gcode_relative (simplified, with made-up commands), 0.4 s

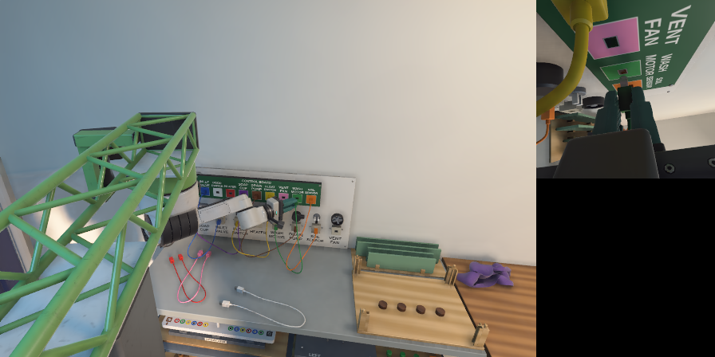R 835 -367 255, 55 -84 0, 0 0 100, 15. Base. Camera -387 -212 930, 91 -4 -42, -4 -100 0

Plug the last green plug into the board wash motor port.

G91 G1 X2.1 Y-1.0 Z0.6 A0.0 B0.0 C1.0 S0.0
